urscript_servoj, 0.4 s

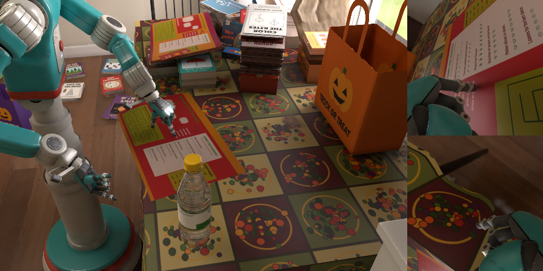R joints -54 42 14 112 147 24 89, 203 -366 792, 92 -39 0, 0 0 -100, 47, tips 10 -8 81, 10 69 82, 4 29 49, -6 27 44, -14 25 40. L joints 60 -12 -89 58 30 -51 45, 342 -163 793, 1 0 -100, -76 64 -1, 42, tips 14 6 82, 14 -68 83, 4 -23 48, -6 -23 42, -13 -23 39. Torso joints 348. Camera 326 -1000 1432, 12 77 -63, 99 -16 -1
servoj([-0.9421, 0.7255, 0.2391, 1.9608, 2.5690, 0.4175, 1.5620]) # right
rq_move(67) # right
set_thumb([0.010, -0.008, 0.081]) # right
set_index([0.010, 0.069, 0.082]) # right
set_middle([0.004, 0.029, 0.049]) # right
set_ring([-0.006, 0.027, 0.044]) # right
set_little([-0.014, 0.025, 0.040]) # right
servoj([1.0460, -0.2177, -1.5475, 1.0210, 0.5217, -0.8858, 0.7798]) # left
rq_move(87) # left
set_thumb([0.014, 0.006, 0.082]) # left
set_index([0.014, -0.068, 0.083]) # left
set_middle([0.004, -0.023, 0.048]) # left
set_ring([-0.006, -0.023, 0.042]) # left
set_little([-0.013, -0.023, 0.039]) # left
set_torso([0.348])

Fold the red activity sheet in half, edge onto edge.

servoj([-0.9428, 0.7273, 0.2379, 1.9654, 2.5706, 0.4226, 1.5605]) # right
rq_move(66) # right
servoj([1.0360, -0.2108, -1.5530, 1.0194, 0.5107, -0.8753, 0.7860]) # left
rq_move(78) # left
set_thumb([0.003, 0.007, 0.080]) # left
set_index([0.014, -0.070, 0.081]) # left
set_ring([-0.007, -0.022, 0.042]) # left
